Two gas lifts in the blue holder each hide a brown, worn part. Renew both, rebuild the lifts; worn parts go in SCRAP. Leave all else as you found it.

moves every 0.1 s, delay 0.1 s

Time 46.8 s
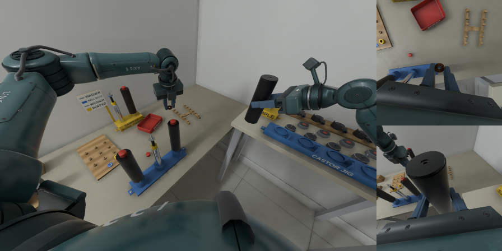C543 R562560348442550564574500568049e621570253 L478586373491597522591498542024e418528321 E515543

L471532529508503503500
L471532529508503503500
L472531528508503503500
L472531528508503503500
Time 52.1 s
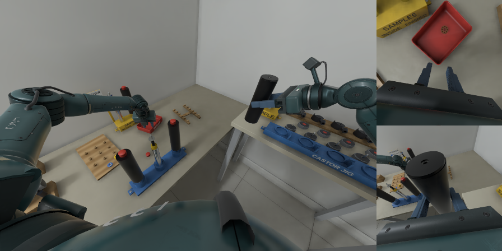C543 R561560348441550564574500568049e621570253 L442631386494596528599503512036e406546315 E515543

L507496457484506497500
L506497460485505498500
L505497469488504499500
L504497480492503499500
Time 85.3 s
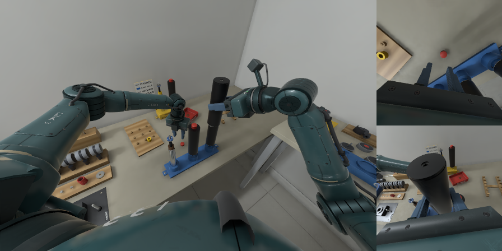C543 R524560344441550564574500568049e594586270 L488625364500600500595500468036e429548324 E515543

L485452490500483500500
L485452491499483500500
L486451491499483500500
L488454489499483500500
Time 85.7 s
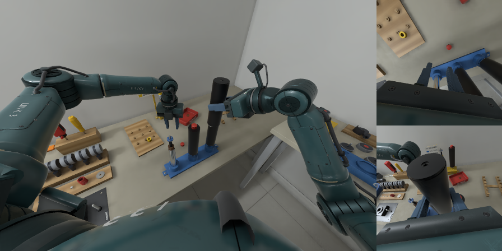C543 R524561344441550564574500568049e594586270 L482604359500600500600500494036e418537322 E515543

L489457486500482501500
L493463480500482501500
L498471474499483500500
L504480467499483500500e492486493
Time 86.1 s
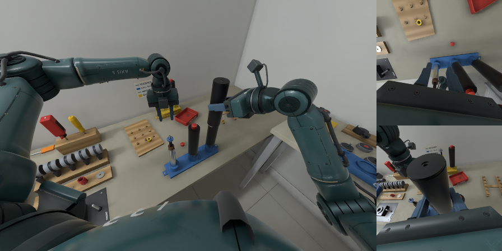C543 R524561344441550564574500568049e594586270 L478586352500600500598500521036e411529318 E515543

L508486462500483500500
L511493460500484500500
L512498462499486500500
L509500472499490500500
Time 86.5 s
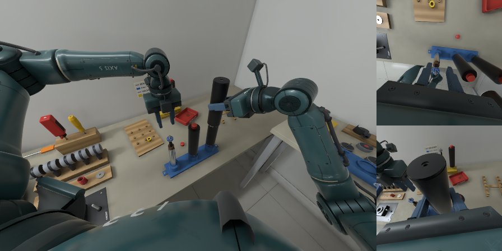C543 R524560344441550564574500568049e594586270 L481581336500600500590500544036e408524315 E515543

L506500483500494500500
L503500492500497500500
hold
L501500500
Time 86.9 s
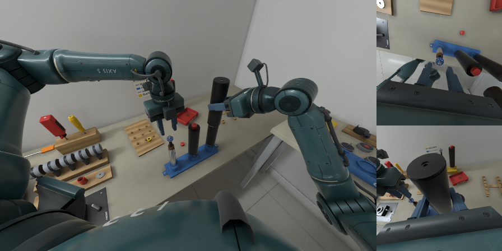C543 R524560344441550564574500568049e594586270 L483581329500600500586500551036e409523315 E515543

hold
hold
hold
L500508500
L500517500
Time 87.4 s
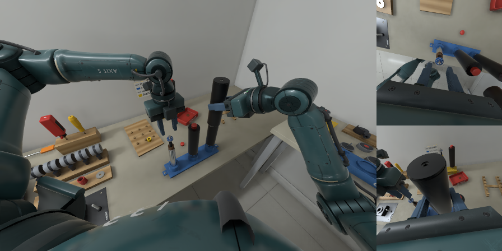C543 R524560344441550564574500568049e594586270 L484581329500600500586500551036e409523315 E515543

L500522500
L500522500
L500518500
L500511500
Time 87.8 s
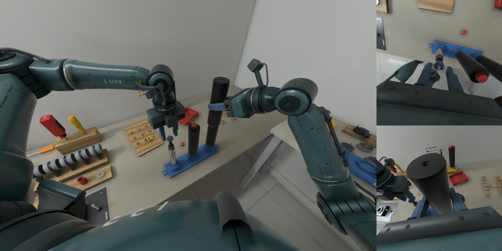C543 R524560344441550564574500568049e594586270 L484589329500600500586500551036e409527316 E515543

L500505499
L500501499
L500500500
L500500500500500500464
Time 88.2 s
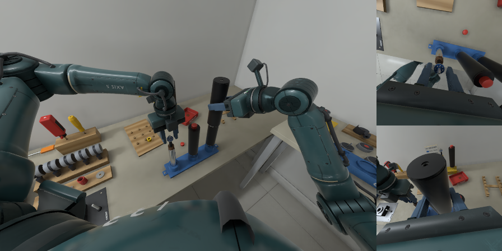C543 R524560344441550564574500568049e594586270 L484592329500600500586500551036e410529317 E515543

hold
hold
hold
L500499500
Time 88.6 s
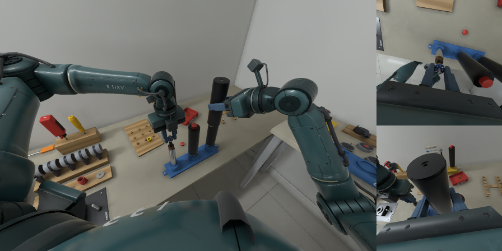C543 R524560344441550564574500568049e594586270 L484592329500600500586500551025e410529317 E515543

L500492500
L500484500e499490498
L500478500
L500477500
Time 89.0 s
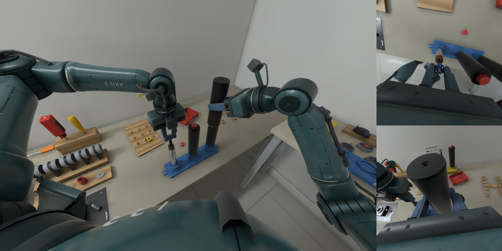C543 R524560344441550564574500568049e594586270 L484589329500600500586500551024e410527316 E515543

L500481500
L500488500
L500494500
hold
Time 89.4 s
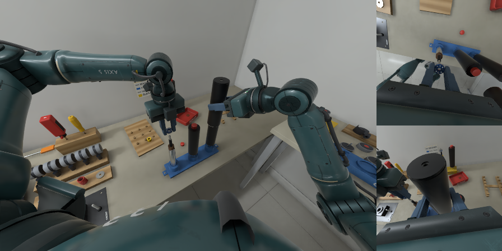C543 R524560344441550564574500568049e594586270 L484581329500600500586500551024e409523316 E515543

hold
hold
hold
L499500512500496500500
L498500526500491500500
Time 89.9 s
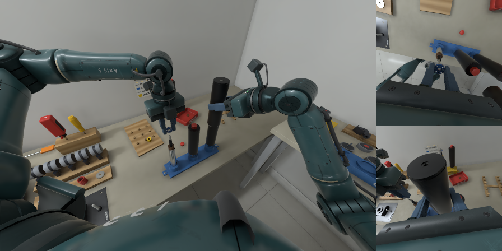C543 R524560344441550564574500568049e594586270 L484581330500600500586500552024e409523316 E515543

L497502537500486500500
L496505544500483500500
L495511542500482500500e511503506
L496519535501482500500
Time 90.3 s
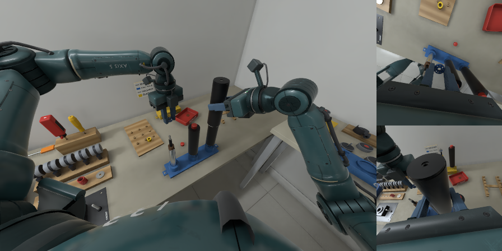C543 R524560344441550564574500567049e594586270 L482582347500600499572501569024e412525317 E515543

L498529524501481500500
L498538516501481500500
L499545508501482500500
L499551502501481501500
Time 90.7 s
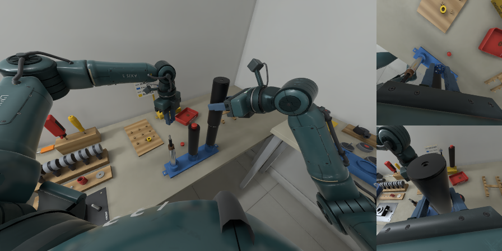C543 R524560344441550564574500567049e594586270 L481596357500600499550500587024e416529320 E515543

L500553500501481500500
L500554500500482500500e507521503
L499553499500482500500
L499553499501482500500
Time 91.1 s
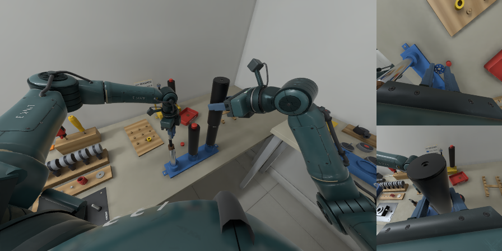C543 R524560344441550564574500567049e594586270 L481620357500600499523501597024e419539322 E515543

L499552499501483500500
L500548500500486500500
L500534500500492500500
L500518500
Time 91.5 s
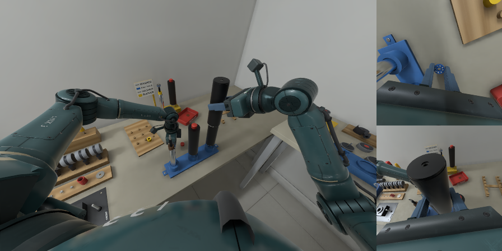C543 R524560344441550564574500567049e594586270 L481642357500600499500501600024e423551322 E515543

L499511500501499500500
L500512499
L500512500
L500510500
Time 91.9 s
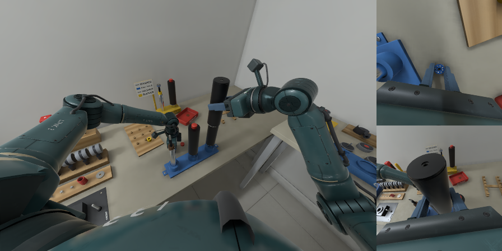C543 R524560344441550564574500568049e594586270 L481647357500600500498500600024e425554322 E515543

L500506499
hold
hold
L500502499499500500510
L500500500499500500512
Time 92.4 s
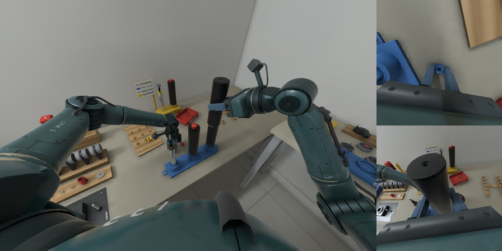C543 R524560344441550564574500568049e594586271 L481649357500600500499500600024e426556322 E515543

L500500500500500500500
hold
hold
L500498500
L500489500
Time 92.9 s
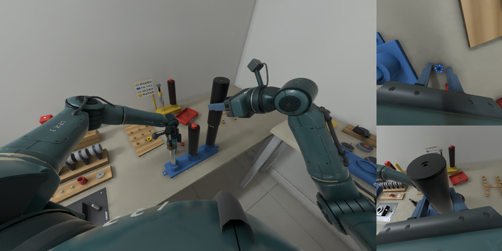C543 R524560344441550564574500568049e594586270 L481649357500600500498500600036e426556322 E515543

L500477500500501500500
L500464499500506500500e491479501
L501455500500511500500e489473500
L500450500499515500500e490473500
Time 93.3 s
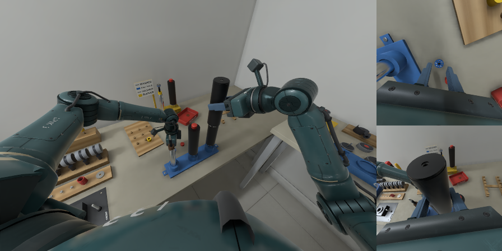C543 R524560344441550564574500568049e594586270 L481640356500600500502500600036e423550322 E515543

L500450500499517500500
L500450500500517500500
L501449500500517500500
L501450500499517500500
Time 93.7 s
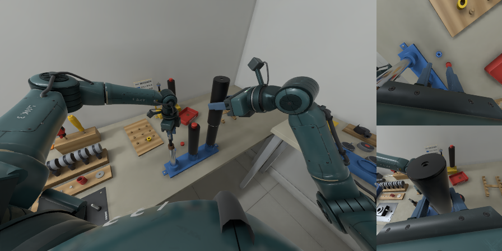C543 R524559344441550564574500567049e594586271 L481616357500600500527500596036e418538321 E515543

L501450500499517500500
L501453497500517500500
L501457492500517500500e496479496
L501464485500517500500
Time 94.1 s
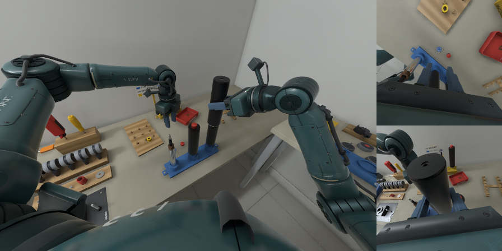C543 R524559344441550564574500568049e594586271 L482594356500600500551500586036e416530320 E515543

L501471478500517500500
L502481469499517500500
L503488463499517500500
L503494460500516500500
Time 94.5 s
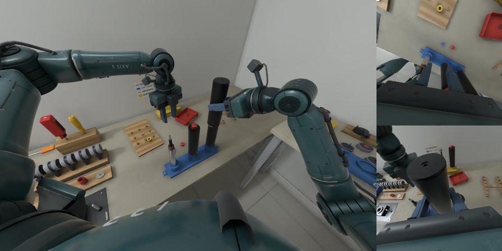C543 R523560344441550564574500568049e594586270 L482583349500600500569500572036e412524317 E515543

L504497461500514500500
L502500471499510500500
L501500482499506500500
L501500492
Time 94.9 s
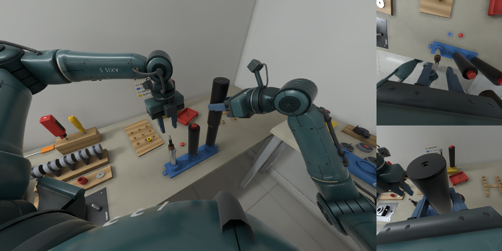C543 R524560344441550564574500568049e594586270 L483581331500600500585500553036e409524316 E515543

hold
hold
hold
hold
L500510500
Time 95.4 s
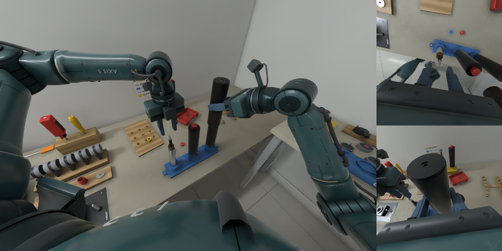C543 R524560344441550564574500568049e594586270 L483581329500600500586500551036e409524315 E515543

L501521501e502505502
L500531501
L500537500
L500537499
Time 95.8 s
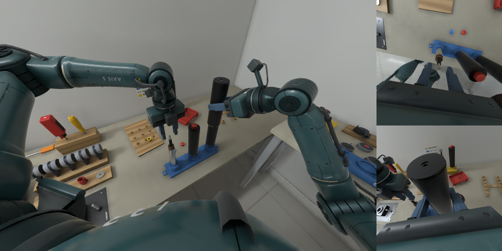C543 R524560344441550564574500568049e594586270 L484587329500600500586500552036e410526316 E515543

L500531499
L499522500
L499513500
L500506500
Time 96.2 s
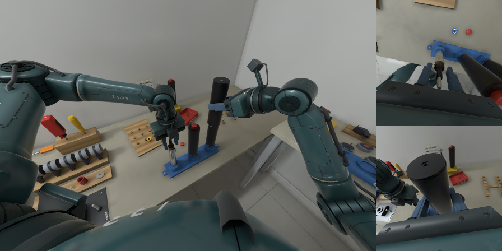C543 R524560344441550564574500568049e594586270 L484603329500600499586500552036e410533318 E515543

L500502500
hold
L500500500500500500464
hold
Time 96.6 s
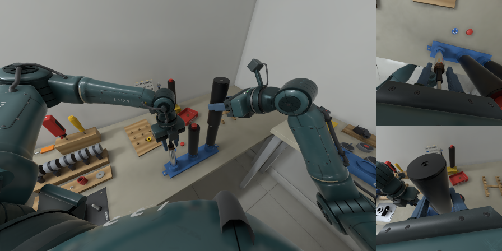C543 R524560344441550564574500568049e594586270 L484604329500600500586500552036e410533318 E515543

hold
hold
L500498500
L500490500
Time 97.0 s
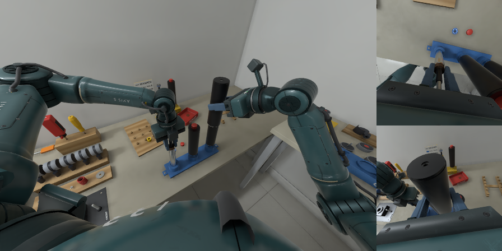C543 R524560344441550564574500568049e594586270 L484605329500600499586500552024e411533318 E515543

L500481500
L500471499
L500464500e497480496
L500462500e499480496
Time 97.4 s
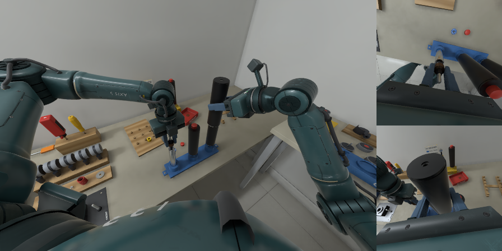C543 R524560344441550564574500568049e594586270 L484597329500600500586500552024e410530317 E515543

L501466500
L500476500
L500485500
L500493500
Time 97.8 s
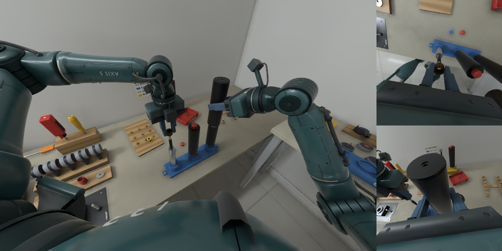C543 R524560344441550564574500568049e594586270 L484582329500600500586500551024e409523315 E515543

hold
hold
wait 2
L497506509502502501500
L493513520505503502500
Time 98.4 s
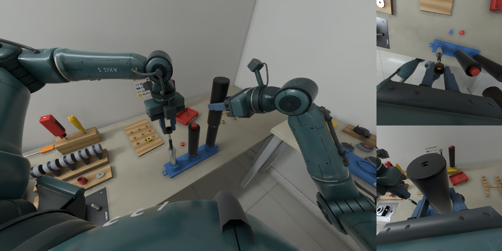C543 R524560344441550564574500568049e594586270 L484580329500600500586500552024e409523315 E515543

L490520531507504502500
L487525539508505502500
L486527543509505503500
L485528544510505504500e503508503
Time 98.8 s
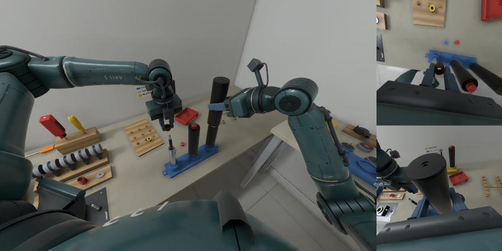C543 R524560344441550564574500568049e594586270 L480589342497600509589499546024e409527316 E515543

L486528544510506504500
L486527544510506503500
L486527543510506503500
L486527544511506503500
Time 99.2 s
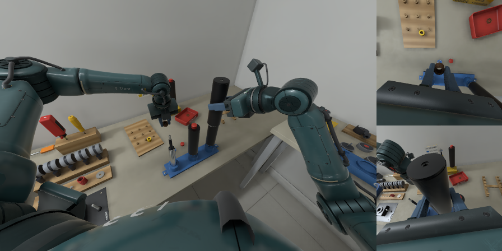C543 R524560344441550564574500568049e594586270 L473601361493597523592498538024e410531317 E515543

L486527545510506503500
L486527545510506503500
L487526544510506503500
L487527544510506503500
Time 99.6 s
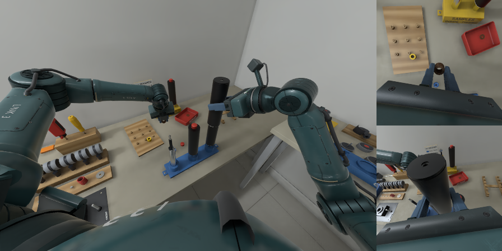C543 R524560344441550564574500567049e594586270 L467613381491592537596497530024e413538319 E515543

L487526544510506503500
L487526544511506503500
L487525542510506503500
L488523539509505503500
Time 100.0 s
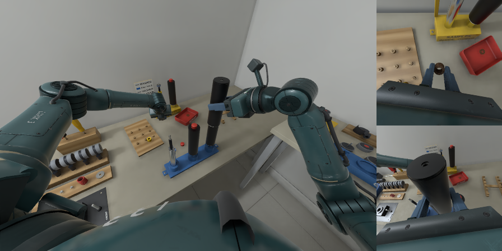C543 R524560344441550564574500567049e594586270 L462624398490587549598498522024e420546322 E515543

L491517530507504502500
L495511520505503501500
L498505511
hold
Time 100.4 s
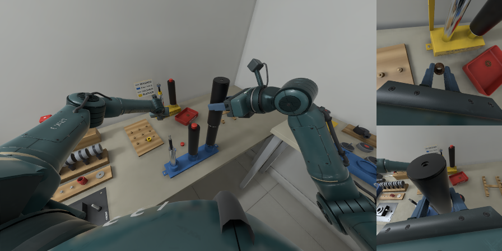C543 R524560344441550564574500567049e594586270 L457633414491580560599500514024e428554323 E515543

L500499500501500500500
hold
hold
B501499499
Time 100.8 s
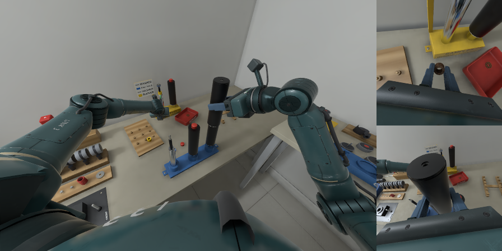C543 R524560344441550564574500568049e594586270 L457633415491579561599500514024e429555323 E515543

B506494490
B515487476
B522480465
B525477461
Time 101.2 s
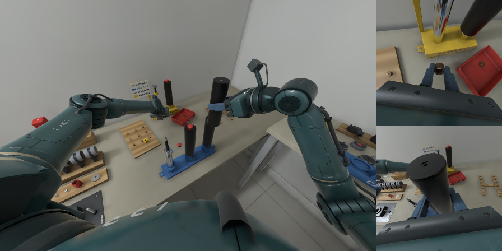C543 R524560344442550564574500567049e594586271 L457633415492579561599500514024e429555323 E515543

B521480467
B512489481
hold
hold
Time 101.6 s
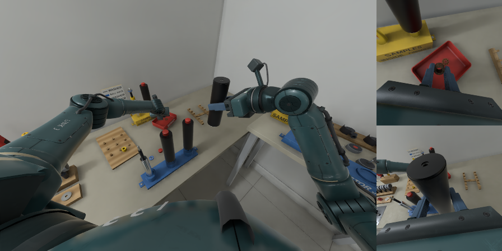C543 R523560344441550564574501568049e594586270 L457634414491579561599501514024e429555323 E515543

hold
hold
hold
hold
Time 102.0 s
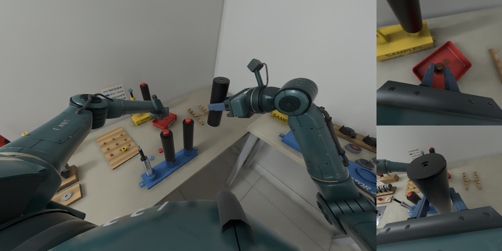C543 R523560344441550564574500568049e593586270 L457633415491579561599500514024e428555323 E515543

L500501500
L500508501
L500516501
L499520501
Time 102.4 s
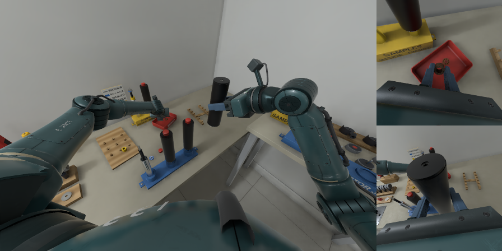C543 R524560344441550564574500568049e594586270 L457635415491579561599500514024e429556323 E515543

L499520501
L500515500
L500509500
L500504500
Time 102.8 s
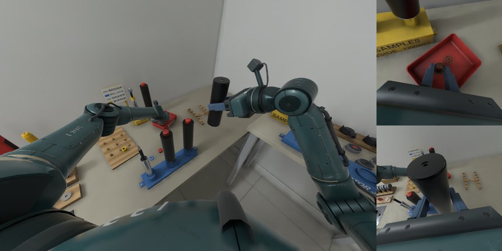C543 R524560344441550564574500568049e594586270 L457644415491579561599500514024e434562322 E515543

hold
L500500500
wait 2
L500500500500500500512
hold
